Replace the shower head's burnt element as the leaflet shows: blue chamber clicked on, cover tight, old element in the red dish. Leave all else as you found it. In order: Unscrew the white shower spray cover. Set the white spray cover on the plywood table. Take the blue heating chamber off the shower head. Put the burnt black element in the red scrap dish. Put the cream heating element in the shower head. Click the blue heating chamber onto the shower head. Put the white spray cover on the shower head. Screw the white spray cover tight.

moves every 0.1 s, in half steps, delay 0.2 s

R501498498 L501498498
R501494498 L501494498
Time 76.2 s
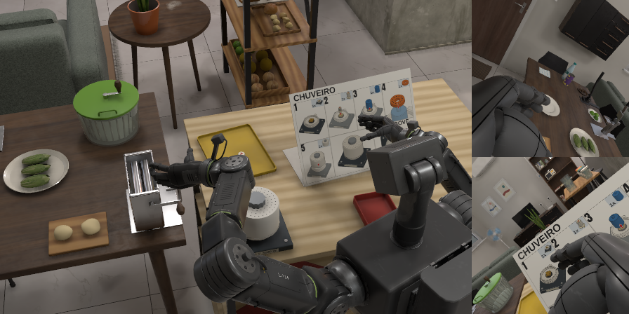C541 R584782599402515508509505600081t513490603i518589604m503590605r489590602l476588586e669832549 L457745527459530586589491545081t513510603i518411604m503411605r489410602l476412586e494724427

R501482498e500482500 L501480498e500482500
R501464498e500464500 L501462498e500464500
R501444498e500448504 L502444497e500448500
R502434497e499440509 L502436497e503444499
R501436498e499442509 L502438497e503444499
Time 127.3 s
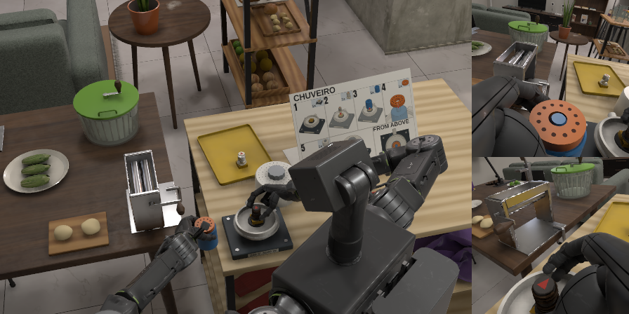C541 R508824560438567459445500584044t513511604i520568605m506568605r492534556l482532550e620775557 L474803522558566548563500423049t513491604i520429605m505429605r491464547l482465542e435761414

Re510556473
Re509564468
hold
hold
hold
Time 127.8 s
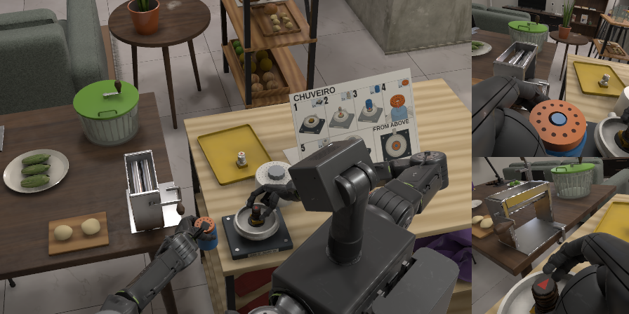C541 R508824560438567459445500584044t513511604i520568605m506568605r492534556l482532550e622786551 L474803522558566548563500423049t513491604i520429605m505429605r491464547l482465542e435761414

hold
R500498500t500502500i500498500m500499500
R499498502t500507500i500493500m500493500
R499498502500498500500t500512500i500488500m500488500 Lt502462488i498520497m500520495
R500496500t500512500i500488500m500488500
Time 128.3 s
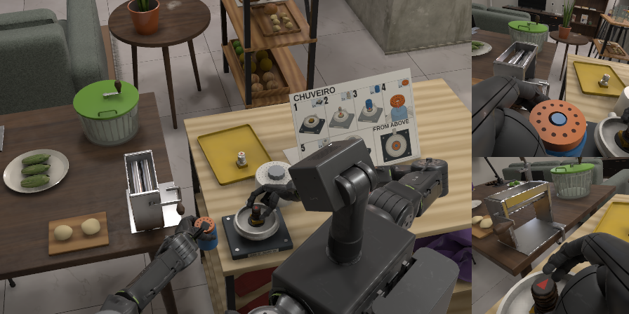C541 R508824560438567459445500584040t513513604i520565605m506566605r492534556l482532550e622787551 L474803522558566548563500423049t513491604i520429605m505429605r491464547l482465542e435761414

R501492498t500510500i500489500m500489500
R501482498t500501500i500501500m499500500r500500499
R502458497502502501500t500505498i499500499m499499498r500500498l500501499
R507436497502504501500t501511496i499499498m499498497r500500497l500500498
R527438503500514500500t501509497i499497499e525450502
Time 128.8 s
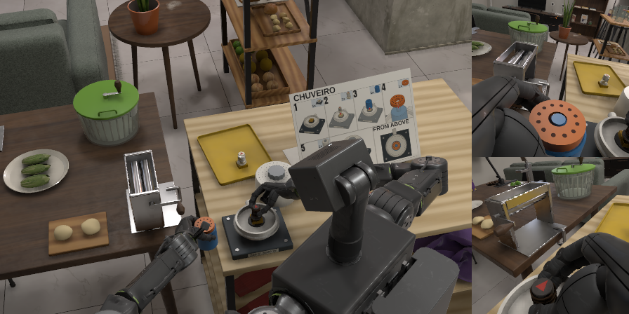C541 R508821560438567459445500583023t513521605i520556605m505557605r492534555l482533549e622785552 L474803522558566548563500423049t513491604i520429605m505428605r491464547l482465542e435761414

R549454505500524500500t501510498i500494499m500494499r500500498l501500498e541440491
R565478506500528500500t500508498m500493499r500500498l501500498e554470468
R572496506500530500500r500500498e561516442
R579506510500530500500t500509498i499495499r500500498l500500498
R594512517500532500500
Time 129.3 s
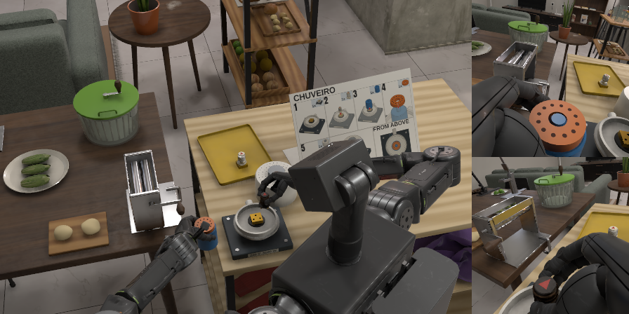C541 R516813562433567469458500591020t513523604i520555605m505556605r492534552l483533546e631777548 L474803521558566548563500423049t512491604i520429605m505428605r491464547l482465542e435761414

R606516520500536500500t500510498i499496499r500500498l500500498
R609518520500540500500
R606518516501544498500r500500498l500501499
R610518518501546498500e533556360
R619520519501544498500e516562344
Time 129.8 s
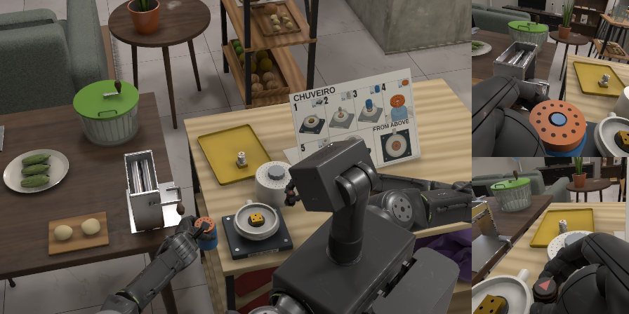C541 R537816566427567487483500598020t513523604i520555605m505556605r492534549l482533544e644789524 L474803521558566548563500423049t512491604i520429605m505428605r491464547l482465542e435761414

R626522521500540500500r499501499l500501499e504560338
R634524521500536500500e490552344
R635524522500532500500e483538363
R634524524501528498500e477530383
R634524524501524498500r500501499l500501500e475522406
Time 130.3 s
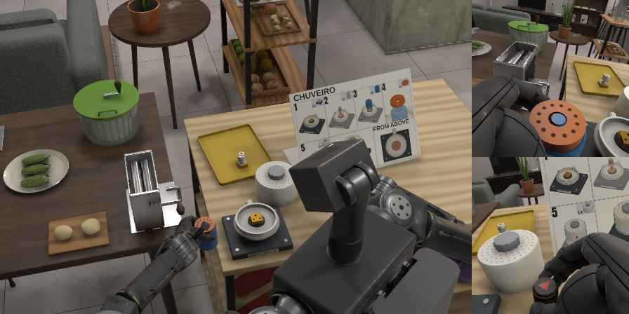C541 R562820572426567508511500599020t513523604i520555605m505556605r491535548l482535543e646800492 L474803521558566548563500423049t512491604i520429605m505428605r491464547l482465542e435761414

R634524524500518500500e473522423
R636524525500514500500e473522442
R630524524500510500500e470528462
R601530517e466536476
R565536510e464540486
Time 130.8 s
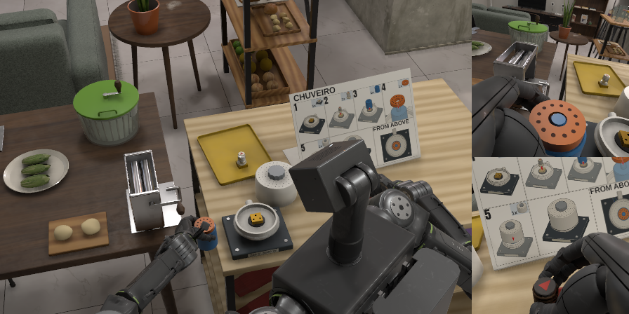C541 R590825578428567517523500597020t513523604i520555605m505556605r491535547l482535543e641804477 L474803521558566548563500423049t512491604i520429605m505428605r491464547l482465542e435761414

R531530503e471530493
hold
hold
R501500498t500507499i500498500m501496499r500501500
hold
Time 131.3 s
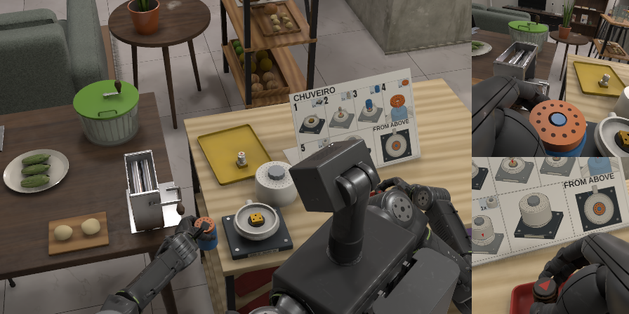C541 R598830580428567518524500597020t513523604i520555605m505556605r491535547l482535543e636809475 L474803522558566548563500423049t512491604i520429605m505428605r491464547l482465542e435761414

Rt500507498
R501512498503500495500
R502538497509502489500
R502554497511502486500
R502554497
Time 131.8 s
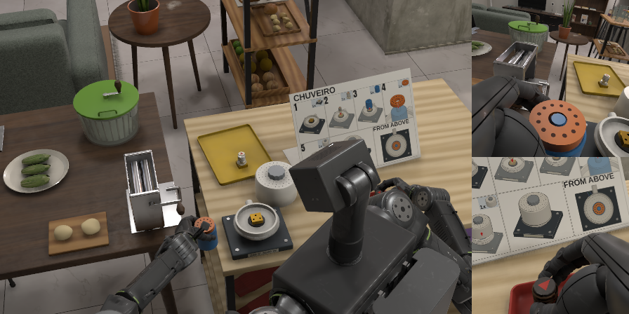C541 R599832580430569519524498597021t513522604i520555605m506556605r492536547l482536543e635810475 L474803522558566548563500423049t512491604i520429605m505428605r491464547l482465542e435761414

R501538498t500508498i499497499m499495498 Lt504461488i498520497
R501520498t500509498i499496499
hold
Rt501510498i499495499m500494498
Rt500509498
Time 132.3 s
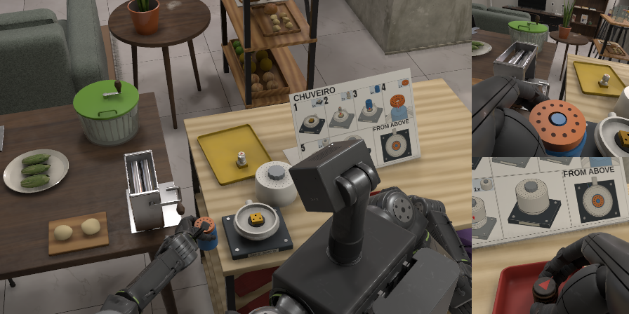C541 R599840580433571522525493597020t513523604i520555605m505556605r492536547l482536543e632812473 L474803522558566548563500423049t513491604i520429605m505429605r491464547l482465542e435761414

Rt500510498
R501500498t500506499i500497499m500496499
R501500498500498500500t500502500i500499500m500499500
Rt500499500i500501500m500501500
Ri500501500m500501500
R501496498t500498500i500502500m500502500
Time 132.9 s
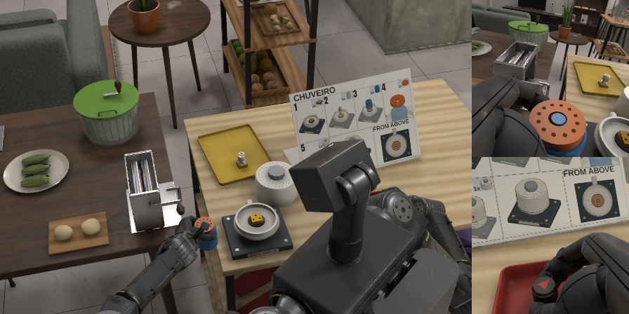C541 R599840580433571522524493597021t513522605i520556606m505556605r492536547l482536543e633812473 L474803521558566548563500423049t513491604i520429605m505429605r491464547l482465542e435761414

R504482498t500498500i500503500m500503500
R508462495t500494500i500507500m500506500r500499501l500499501
R509436494t500489500i500511500m500510500r500500503l500500502
R500416493t499489500i500511500m500510500r500498505l500499503
R467412496501494503500r500499503l501498505
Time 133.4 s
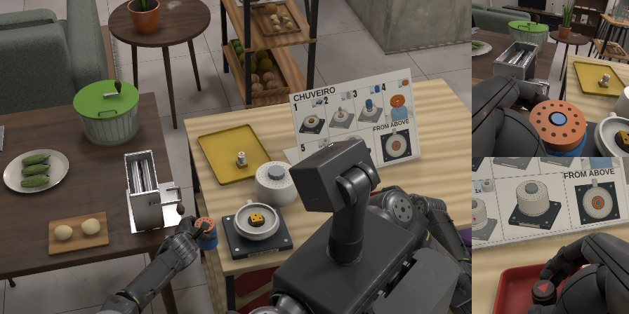C541 R599837579433571521524494597031t513518605i520561606m505562605r492536548l482535543e634810473 L474803522558566548563500423049t513491604i520429605m505429605r491464547l482465542e435761414

R429420500501486503500r500498503
R396434510499482502500t500499500r500499503l500500502
R380448521498480499500l500500502
R374460533499480497500
R374472545499478494500r500500501
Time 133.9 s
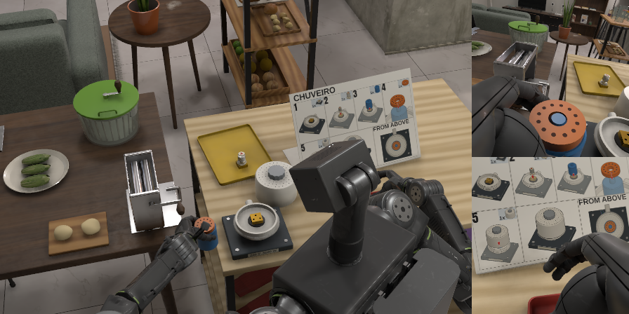C541 R588820580431571516517494598050t512508605i520571606m505570605r492533553l482533548e637810482 L474803521558566548563500423049t513491604i520429605m505429605r491464547l482465542e435761414

R376482556499476490500r500500501
R378488564500474486500
R380494568501474484500
R381496571502476482500
R381498571501476479500
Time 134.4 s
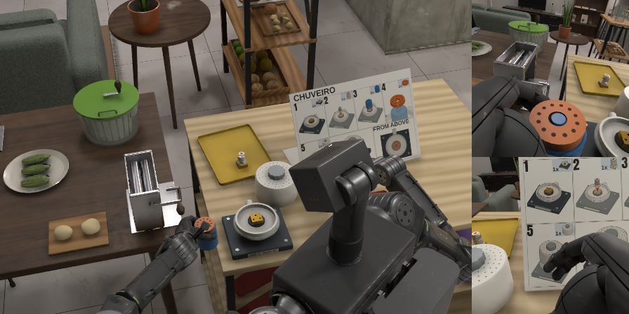C541 R561816590434575504500495600050t513508605i520571606m505570605r492533555l482533550e633812512 L474803522558566548563500423049t513491604i520429605m505429605r491464547l482465542e435761414

R380498573502478478500 Lt502461488m500520496
R380500573505478474500
R382500574506478473500
R385500572506476468500
R389500569508476465500
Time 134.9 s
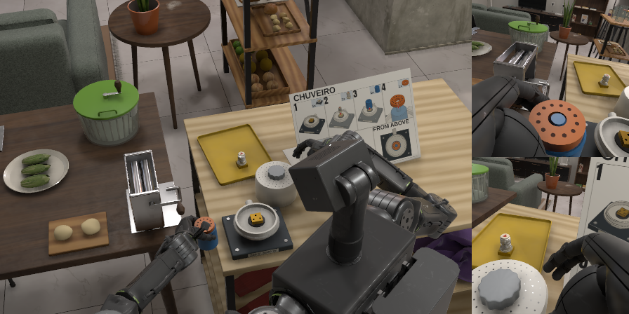C541 R535817605447585494482496598050t513508605i520571606m505570605r492533555l482533550e619802543 L474803522558566548564500423049t512490604i520429605m506428606r491464547l482465542e435761414

R398500563509476463500
R405502556512476463500
R408508555513478465500
R406518558513480468500
R407536564513480468500
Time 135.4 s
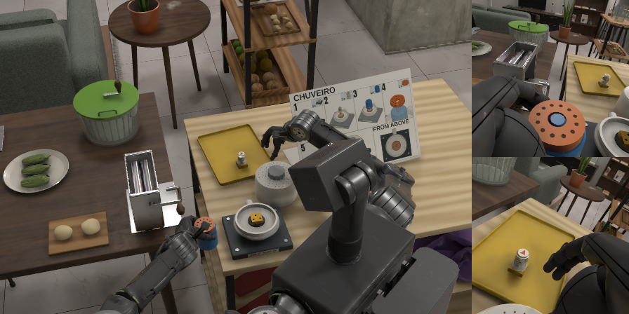C541 R515818620472596491464498593050t513508605i520571606m505570605r492533555l482533550e592796559 L474803522558566548563500423049t512490604i520429605m506428606r491464547l482465542e435761414

R414550564514480466500
R433552552514482471500
R455542537513486475500
R476524518
R490510505
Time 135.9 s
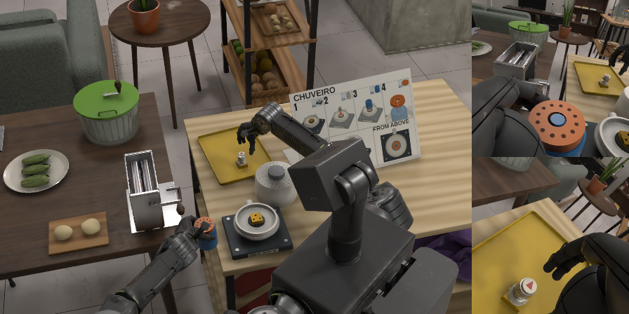C541 R498827633495600496452501588050t513508605i520571606m505570605r492533555l482533550e564788561 L474803522558566548563500423049t512490604i520429605m506428606r491464547l482465542e435761414

R497504498504498498500
hold
Lt504462488m500520495
hold
R498512499500504500500t500501500m500499500
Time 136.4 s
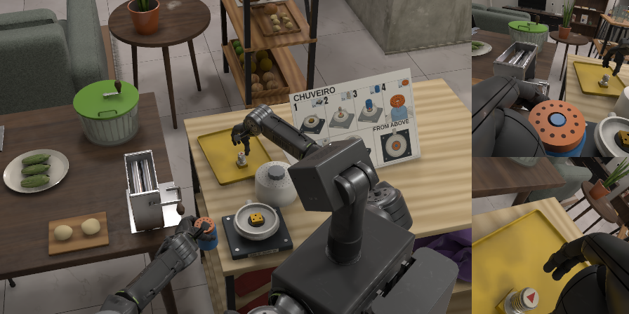C541 R496829635500600500449500586050t513508605i520571606m505570605r492533555l482533550e560787561 L474803521558566548563500423049t512490604i520429605m506428606r491464547l482465542e435761414

R499534502499510502500t500506500i500498500m500497500
R498552503501514503500t500502500m500498500
R499554502t500502500
R500540500t500506499i500496499m500496499r500501499l500500499
R501522498t500499500i500499500m500499500r500501500l501500500
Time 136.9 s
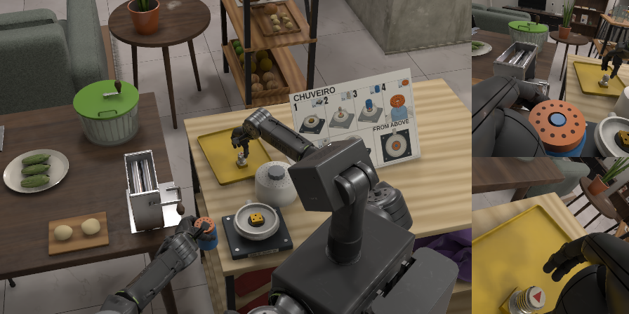C541 R496835636499600500454500589045t513511605i520569606m505568605r492533555l482533550e557788559 L474803521558566548563500423049t512490604i520429605m506428605r491464547l482465542e435761414

R502506497501500498500t500499500r500500501 Lt505462488
Rt500497500r500500501l500500501
Rm500501500
hold
hold
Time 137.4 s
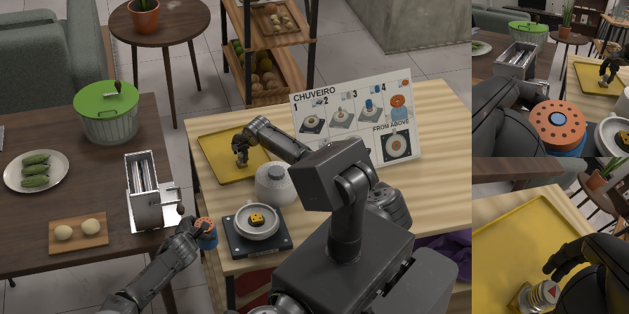C541 R496840636500600500455500589043t513512604i520568606m505567605r492534556l482533550e556788559 L474803521558566548563500423049t514491604i520429605m506428605r491464547l482465542e435761414

hold
hold
R503496495
hold
hold
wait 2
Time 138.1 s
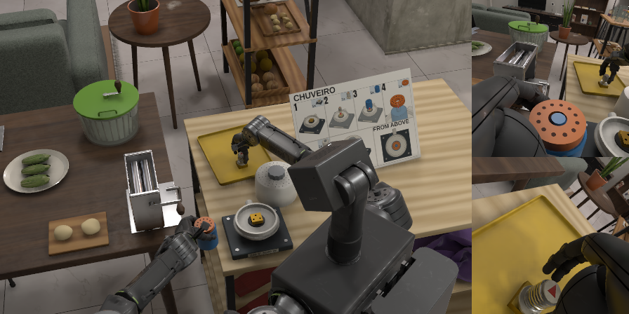C541 R496839636500600500455500589044t513511604i520568606m505568605r492534556l482533550e556789559 L474803521558566548563500423049t514491604i520429605m506429605r491464547l482465542e435761414

Re501486506
Re506476513
Re508468517
R502498497e506466516
Re505464515
Re501464513
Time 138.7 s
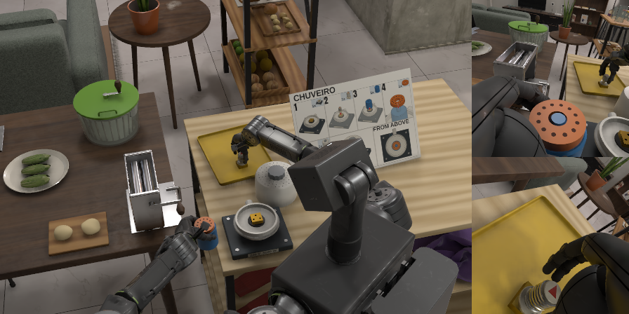C541 R496840636500600500455500589044t513511604i520568606m505568605r492534556l482533550e558785561 L474803522558566548563500423049t514491604i520429605m506429605r491464547l482465542e435761414

Re498464511
Re496464507 Lt502461488
Re490464505
Re489464502
Re485466502
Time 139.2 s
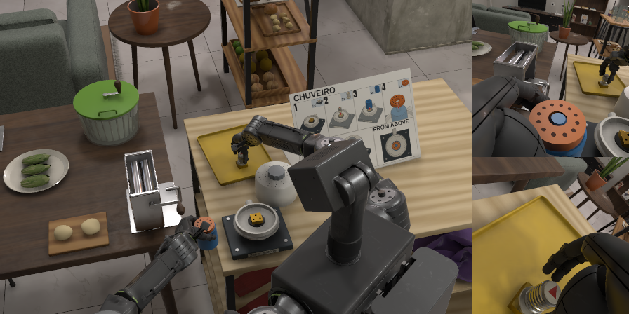C541 R496839636500600500455500589044t513511604i520568606m505568605r492534556l482533550e559777564 L474803522558566548563500423049t513491604i520429605m506428605r491464547l482465542e435761414

Re484468499
Re479470499
Re479472496
Re474474495
Re474476493
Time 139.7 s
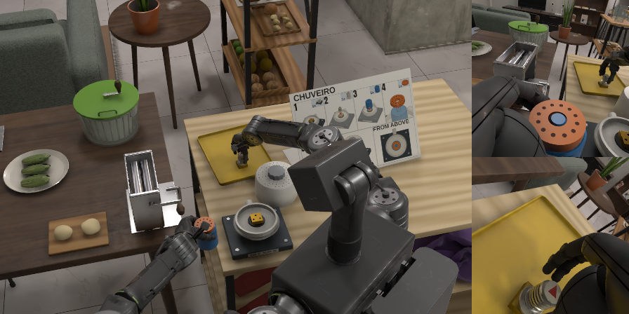C541 R496840636500600500455500589044t513511604i520568606m505568605r492534556l482533550e556770565 L474803522558566548563500423049t513491604i520429605m506428605r491464547l482465542e435761414

Re472478492
Re475484491
hold
hold
hold
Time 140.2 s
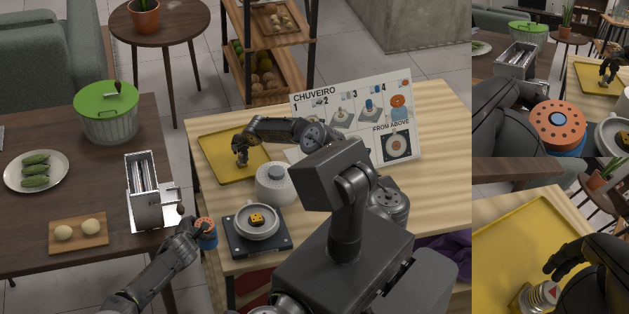C541 R496839636500600500455500589044t513511604i520568606m505568605r492534556l482533550e552765563 L474803521558566548563500423049t513491604i520429605m506428605r491464547l482465542e435761414

hold
R504498498t500501500i500499500m500499500
R506498499t500507500i500493500m500493500
R506498499500498500500t500512500i500488500m500488500
Rt500512500i500487500m500488500
R502492497t500510500i500491500m500489500
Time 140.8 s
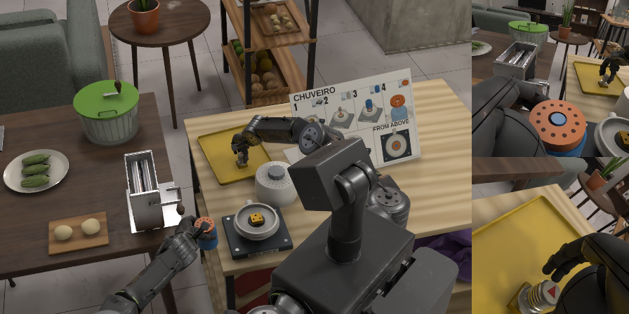C541 R496840637500600500455500589037t513515604i520564606m505564605r492534556l482533550e552765563 L474803521558566548563500423049t513491604i520429605m506428605r491464547l482465542e435761414

R503484495t500500501i500493500m500494500e511498505
R503458495500502500500t500501499i500497499m500499499e520478510
R502432489t501508497i499496498m500499498r500500499l500500499e534456514
R495418459500504500500t502514496i499496498m500498498r500500497l501500498e544428516
R489422424500504500500i499495498m500496498e555418514
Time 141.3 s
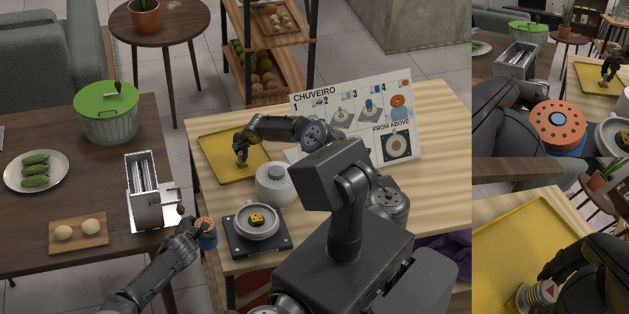C541 R496836637500600500455500589022t512520605i520554606m505553605r492534556l482533550e555761565 L474803522558566548563500423049t513491604i520429605m506428605r491464547l482465542e435761414

R485436390500504500500i499493498m499495498l501500498e563430512
R486448373499506502500i499492498r500500498l500500498e565452510
R496460365499506502500r500500498e566482511
R506466364499506502500r500500498l500500498e567500510
R518470364498506499500e560504507
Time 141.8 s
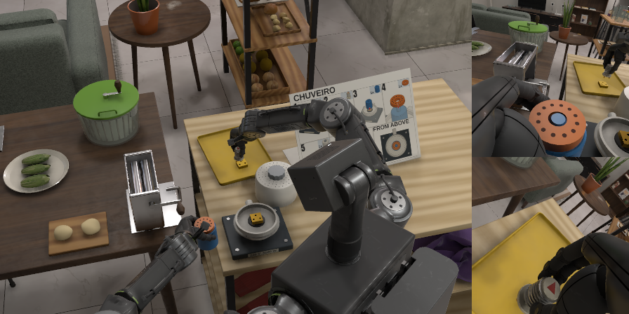C541 R494822619500600500458500591019t513522604i520555605m505553605r492534552l482533547e569748568 L474803521558566548563500423049t513491604i520429605m506428605r491464547l482465542e435761414

R525474364498506499500r500500498l500501498e546496503
R532478364498506499500e536486499
R537480364498506499500
R541482365497508498500t501512497m501496499r500501498l500501498
R541482365497508498500e505478496
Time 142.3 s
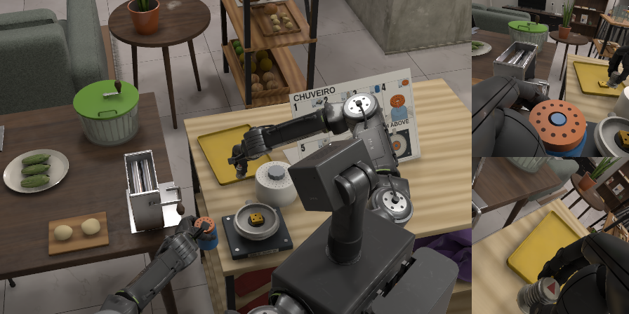C541 R498817591499600501462499593019t513522604i521555605m505553604r492534549l482534545e580746569 L474803522558566548563500423049t513491604i520429605m506428605r491464547l482465542e435761414

R543488366497508498500e493478496
R540496374498506499500e480472494
R531518406r499501499e468482494
R519534444e471492498
R509534475
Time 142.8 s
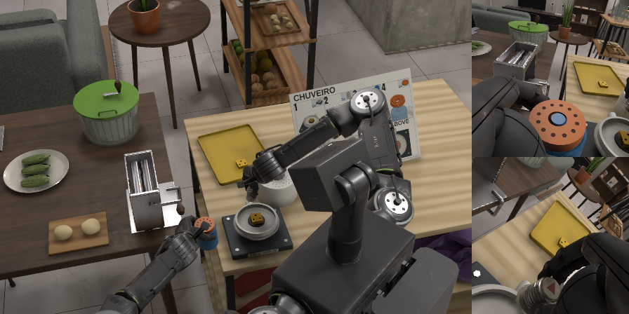C541 R506814564498600501467498594019t513522604i521555606m506553605r492535548l482535543e580742568 L474803521558566548563500423049t513491604i520429605m506428605r491464547l482465542e435761414

hold
hold
hold
R504500498498500499500
hold
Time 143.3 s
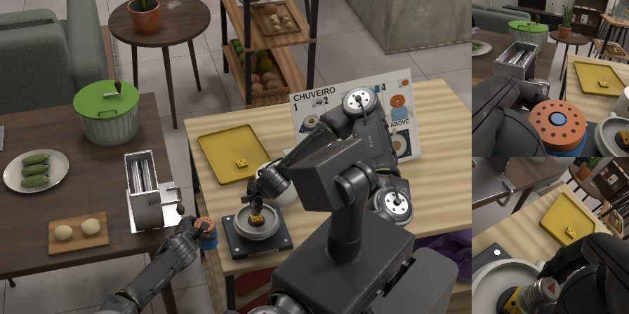C541 R507819559499600500467499594019t513522604i521555606m506553605r491535547l482535543e577742568 L474803522558566548563500423049t513491604i520429605m506428605r491464547l482465542e435761414

hold
R501498498
R501500498500502500500
R501504498503502499500
R501508498503504499500
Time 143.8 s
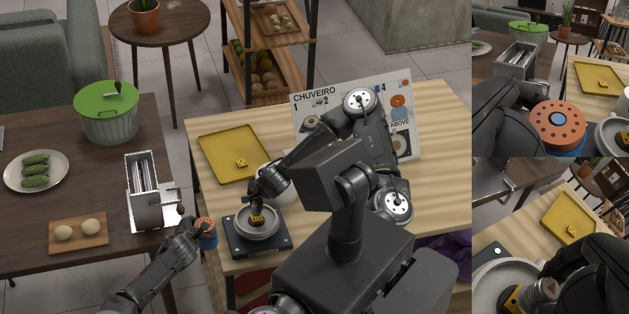C541 R508819559500600500467500595019t513522604i521555606m506553605r491535547l482535543e577742568 L474803521558566548563500423049t513491604i520429605m506428605r491464547l482465542e435761414

R502510497503504499500
R502510497503504499500
R502510497
R501510498
R501512498
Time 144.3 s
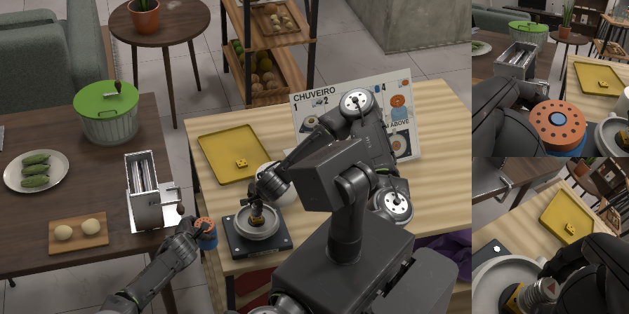C541 R508821559500600501470499595019t513522604i521555606m506553605r491535547l482535543e575743568 L474803521558566548563500423049t513491604i520429605m506428605r491464547l482465542e435761414

R501512498
R501512498
R501498498
hold
hold
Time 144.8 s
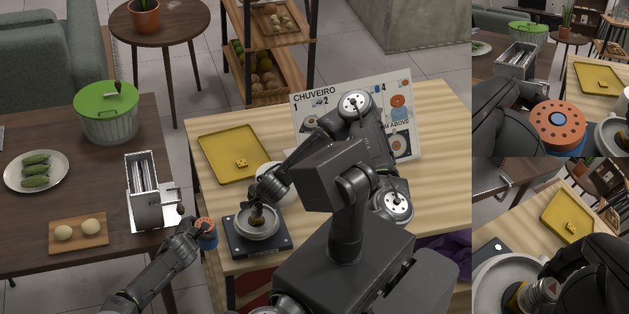C541 R508822559500600502470498595019t512522604i521554605m506553605r491535547l482535543e574744568 L474802521558566548563500423049t513491604i520429605m506428605r491464547l482465542e435761414

hold
Rt503511497i498492498m500497499r500501500
hold
R503496499
R504486498501500503500
